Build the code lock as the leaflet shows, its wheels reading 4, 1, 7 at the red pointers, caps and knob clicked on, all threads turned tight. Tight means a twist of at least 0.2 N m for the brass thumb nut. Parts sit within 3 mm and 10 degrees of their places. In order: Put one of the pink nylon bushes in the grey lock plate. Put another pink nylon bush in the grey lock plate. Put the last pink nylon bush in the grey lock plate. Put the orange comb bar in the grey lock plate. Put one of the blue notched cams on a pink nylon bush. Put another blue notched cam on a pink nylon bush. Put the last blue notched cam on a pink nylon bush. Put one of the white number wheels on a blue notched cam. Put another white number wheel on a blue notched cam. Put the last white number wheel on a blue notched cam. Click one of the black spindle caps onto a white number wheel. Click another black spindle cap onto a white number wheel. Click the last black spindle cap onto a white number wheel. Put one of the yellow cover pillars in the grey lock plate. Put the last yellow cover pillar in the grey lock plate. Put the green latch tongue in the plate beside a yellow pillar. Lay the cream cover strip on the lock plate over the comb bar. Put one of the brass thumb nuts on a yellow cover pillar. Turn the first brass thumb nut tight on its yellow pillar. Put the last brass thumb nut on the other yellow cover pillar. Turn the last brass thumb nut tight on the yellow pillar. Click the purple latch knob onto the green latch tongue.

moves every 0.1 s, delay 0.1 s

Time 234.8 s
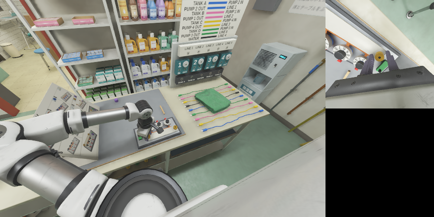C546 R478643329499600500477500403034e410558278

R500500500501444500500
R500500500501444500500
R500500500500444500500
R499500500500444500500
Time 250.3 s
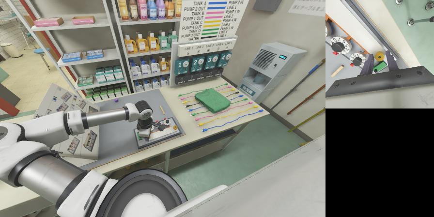C546 R478644330499600500497500400034e409559278

R500500500500444500500
R500500500500444500500
R500500500501444500500
R500500500501444500500
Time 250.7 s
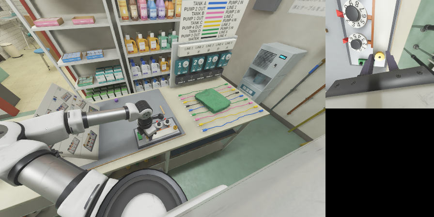C546 R478644330500600500571500430034e409558278

R500500500500444500500
R500500500500444500500
R500500500500444500500
R500500500500444500500
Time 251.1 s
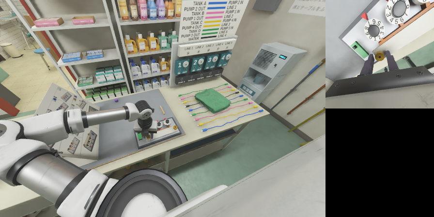C546 R478644330500600500600500504034e410557278

R500500500500444500500
R500500500500444500500e501499500
R500500500500444501500
R500500500500446501500
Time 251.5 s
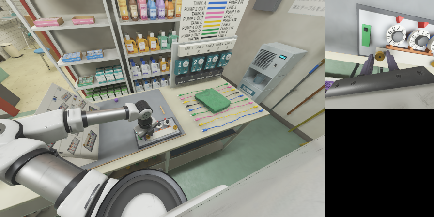C546 R478643329500600500565500576034e410556278

R500500500501454500500e501499500
R500500500501464500500
R500499500500480500500
R500500500500493500500
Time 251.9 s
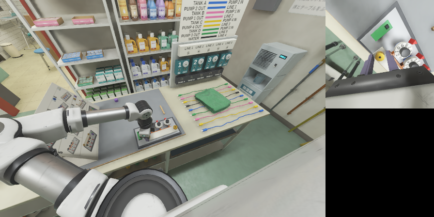C546 R478643330499600501503499600034e410555278

hold
R500500500500500500481
hold
hold
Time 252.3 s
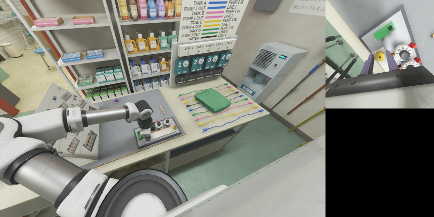C546 R478643330499600501497499600034e410555279

hold
hold
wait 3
R500500499500513500500
R500500499500527500500
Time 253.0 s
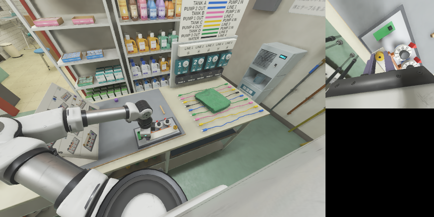C546 R478643330499600501497499600023e410555279

R500500499499539500500
R500500499499548500500
R500500499499553500500
R500500499499553500500
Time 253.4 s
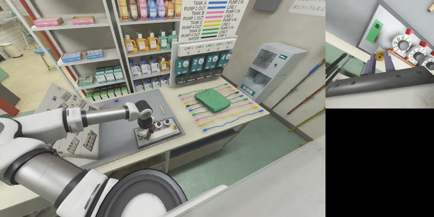C546 R478643330499600501547500588023e410555278

R500500499499553500500
R500500499499553500500
R500500499499553500500
R500500499499553501500
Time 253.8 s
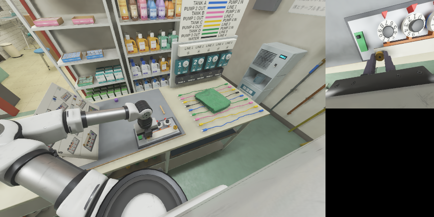C546 R478643330500600501596500529023e410556278

R500500499499553501500
R500500499499553501500
R500500499499553500500
R500500499499553500500
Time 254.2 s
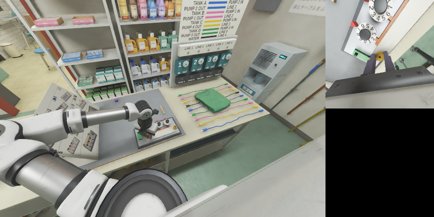C546 R478643330500600501589501454023e410557278

R500500499499553500500
R500500499499553500500
R500500499500554500500
R500500499500554501500
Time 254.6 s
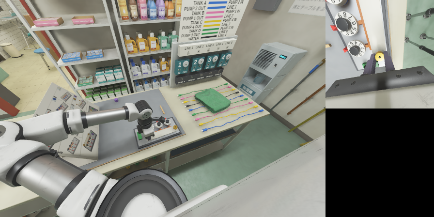C546 R478643330500600501531501405023e409558278

R500500499499553501500e499503501
R500500500499553500500
R500500500499553500500
R500500500499553500500
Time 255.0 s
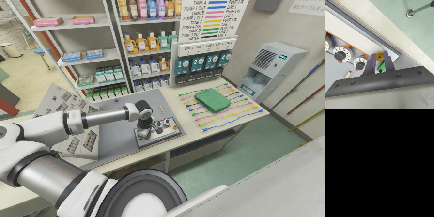C546 R478643330500600501455500410023e409559278

R500500500499553500500
R500500500500553500500
R500499500500553500500
R500499500500553501500
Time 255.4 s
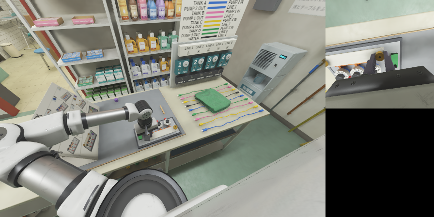C546 R478643330500600500406500467023e409559278

R500499500500553501500
R500499500500552500500
R500499500500544500500
R500499500500534501511
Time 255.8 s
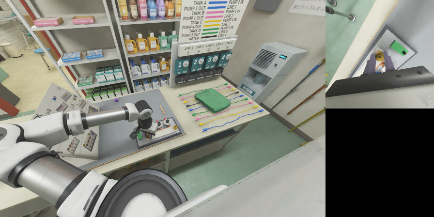C546 R478643329500600500409500542023e409559278

R500499500500519501500
R500499500500507500500
hold
hold
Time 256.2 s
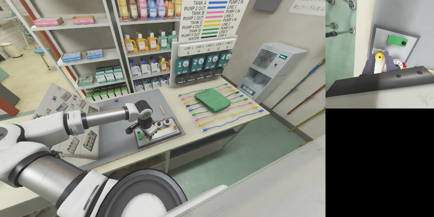C546 R478643330500600500427499569034e409559278

hold
R500501500500499500500
R500501500500494500500
R500501500500488500500
R500500500500480500500
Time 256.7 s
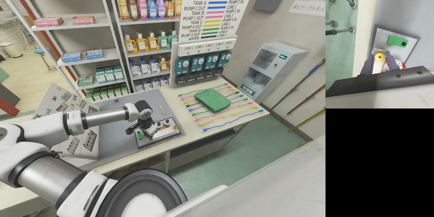C546 R478643330500600501423500564034e409560278

R500500500500472500500
R500500500500462500500
R500500500500454500500
R500500500500449500500e500502501
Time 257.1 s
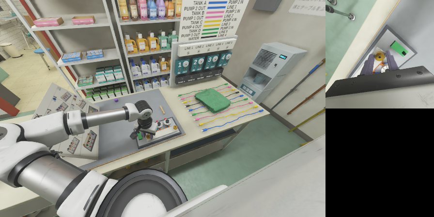C546 R478643330500600500403500523034e409559278

R500500500500448500500
R500500500500449500500
R500500500500449500500
R500500500500449500500
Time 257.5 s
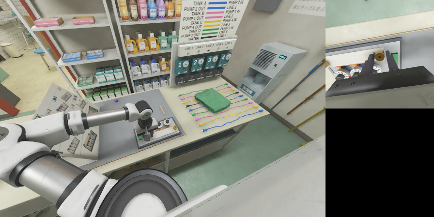C546 R478644330500600500413500451034e409560278

R500500499500448500500
R500500499500448500500
R500500500500449500500
R500500500501449500500
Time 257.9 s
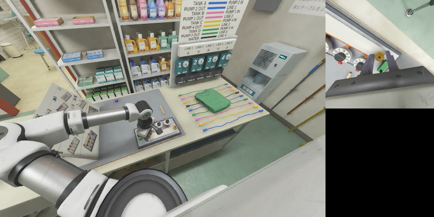C546 R478644329500600500471500404034e409559278

R500500500501449500500
R500500500500449500500
R500500500500448500500e500502500
R500500500500448500500
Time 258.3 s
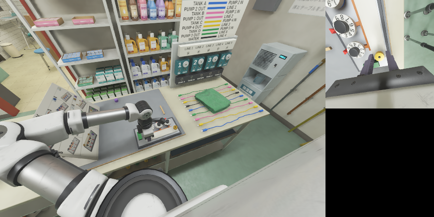C546 R478644329499600500543500410034e409558278

R500500500500449500500
R500500500500449500500
R500500500501450500500
R500500500501457500500
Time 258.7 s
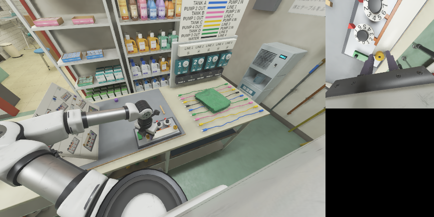C546 R478643329500600500593500464034e409558278

R500500500500467500500
R500500500500482500500
R500500500500494500500
R500500500
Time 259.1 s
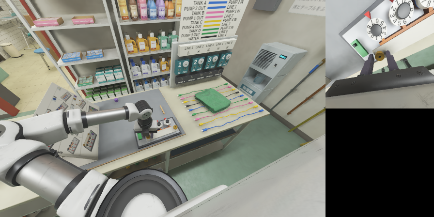C546 R478643329500600501600500503034e410557278

R500500500500500500481
hold
hold
hold
hold
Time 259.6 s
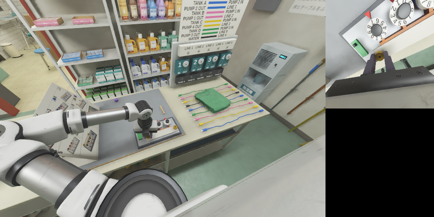C546 R478643329500600501600500503024e410557278

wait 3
R500500500500513500500
R500500500500527500500
R500500500500540500500
R500500500500549500500
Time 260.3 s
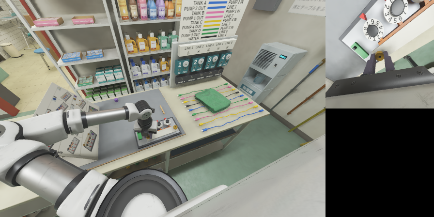C546 R478643329500600501599500484023e410557278

R500500500500554500500
R500500500499555500500
R501500500499554500500
R501500500500554500500
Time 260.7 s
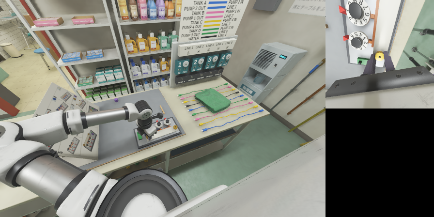C546 R478643329500600500562500421023e409558278

R501500500500554500500
R501500500500555500500
R501500500500555500500
R501500499500553500500
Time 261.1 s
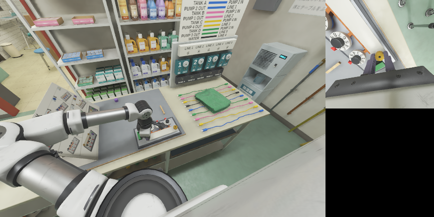C546 R478643330500600501488500401023e409558278

R501500499500546500500
R500500499499537500500e499503500
R500500500499522500500
hold
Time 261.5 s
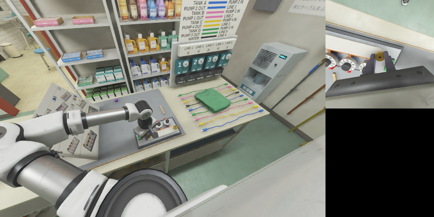C546 R478643329500600500430500428025e409559278

R500500500
hold
R500500500500503501500
R500500500500513500500
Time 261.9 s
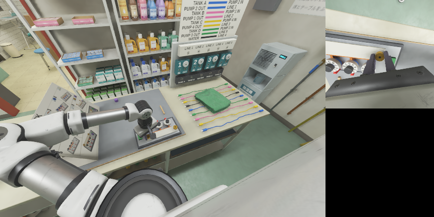C546 R478643329500600500426500433025e409559278

R500500500500525500500
R500500500500537500500
R500500500500544500500
R500500500500540500500
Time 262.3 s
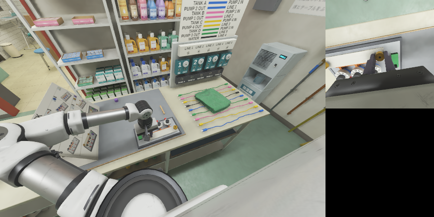C546 R478643329500600500405500469024e409559278

R500500500500532500500
R500500500500520500500
hold
hold
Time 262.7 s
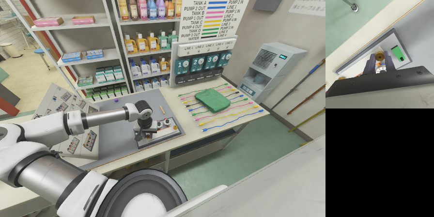C546 R478643329500600500400500505025e409559278

hold
R500500500500501500513
hold
hold
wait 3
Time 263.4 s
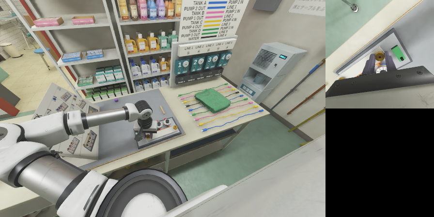C546 R478643330500600500400500506035e409559278

hold
hold
R496487505500499501500
R490476512501496501503
R478478525502492502500
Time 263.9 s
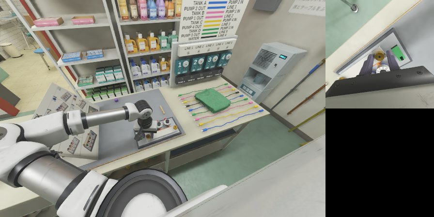C546 R478641330499600500400499506038e409558278

R468487537503489503500
R463495543503487504500
R462498544504486504500
R463499544505486503500
